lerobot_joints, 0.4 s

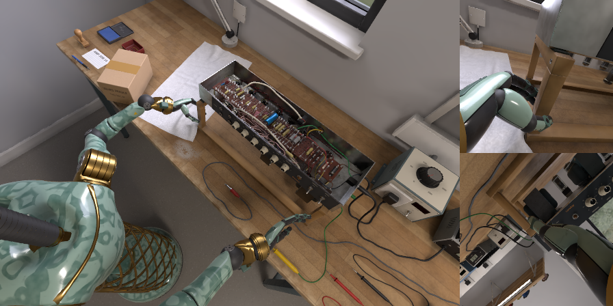R joints 117 -3 38 70 8 34 -129, 625 6 179, 95 -29 -8, 29 96 -7, 15, tips 57 74 73, 26 98 98, 5 104 104. L joints 140 140 66 109 81 47 -133, 328 472 77, 75 -43 -50, -50 -87 0, 28, tips 12 -18 104, 18 -58 105, 4 -60 105. Torso joints 635. Camera 386 -72 809, 7 47 -88, 100 -1 7
{"right_j1.pos": 116.6, "right_j2.pos": -2.8, "right_j3.pos": 38.1, "right_j4.pos": 70.1, "right_j5.pos": 7.8, "right_j6.pos": 34.3, "right_j7.pos": -129.0, "right_grip.pos": 18, "right_thumb_x.pos": 57.5, "right_thumb_y.pos": 73.6, "right_thumb_z.pos": 72.9, "right_index_x.pos": 25.5, "right_index_y.pos": 97.6, "right_index_z.pos": 98.2, "right_middle_x.pos": 4.9, "right_middle_y.pos": 104.3, "right_middle_z.pos": 104.3, "left_j1.pos": 139.5, "left_j2.pos": 140.1, "left_j3.pos": 65.6, "left_j4.pos": 108.7, "left_j5.pos": 80.6, "left_j6.pos": 47.5, "left_j7.pos": -132.5, "left_grip.pos": 35, "left_thumb_x.pos": 12.4, "left_thumb_y.pos": -17.9, "left_thumb_z.pos": 104.2, "left_index_x.pos": 17.7, "left_index_y.pos": -58.4, "left_index_z.pos": 105.4, "left_middle_x.pos": 3.6, "left_middle_y.pos": -59.5, "left_middle_z.pos": 105.0, "t1.pos": 635.1}

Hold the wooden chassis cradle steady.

{"right_j1.pos": 116.8, "right_j2.pos": -2.7, "right_j3.pos": 38.2, "right_j4.pos": 70.2, "right_j5.pos": 7.8, "right_j6.pos": 34.2, "right_j7.pos": -129.0, "right_grip.pos": 19, "right_thumb_x.pos": 57.4, "right_thumb_y.pos": 73.5, "right_thumb_z.pos": 73.1, "right_index_x.pos": 25.6, "right_index_y.pos": 97.8, "right_index_z.pos": 98.1, "right_middle_x.pos": 4.8, "right_middle_y.pos": 104.7, "right_middle_z.pos": 104.2, "left_j1.pos": 138.7, "left_j2.pos": 139.7, "left_j3.pos": 65.4, "left_j4.pos": 108.9, "left_j5.pos": 80.5, "left_j6.pos": 46.6, "left_j7.pos": -131.8, "left_grip.pos": 23, "left_thumb_x.pos": 12.5, "left_thumb_y.pos": -23.8, "left_thumb_z.pos": 104.2, "left_index_x.pos": 17.7, "left_index_y.pos": -52.2, "left_index_z.pos": 105.6, "left_middle_x.pos": 3.6, "left_middle_y.pos": -58.6, "left_middle_z.pos": 105.1, "t1.pos": 633.8}
